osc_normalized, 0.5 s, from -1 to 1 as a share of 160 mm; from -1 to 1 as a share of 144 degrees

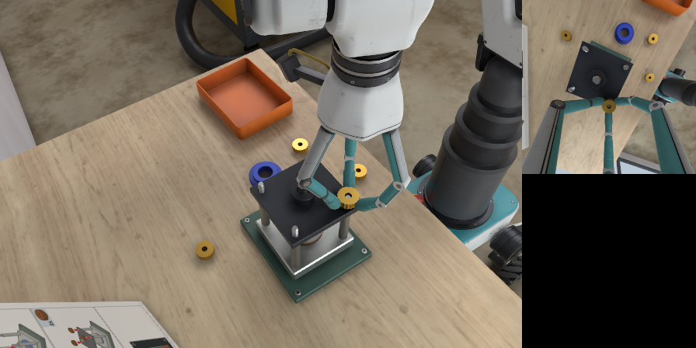R 524 134 129, -1 0 -100, -99 11 1, 22, tips 0 -17 198, 14 10 199, -15 8 199. Camera 750 373 594, -26 -56 -79, -86 51 -8

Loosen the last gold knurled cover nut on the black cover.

[0.001, -0.002, -0.002, 0.004, -0.001, 0.401, 0.92, 0.000, 0.000, 0.000, 0.004, -0.006, 0.008, 0.006, 0.003, 0.002]
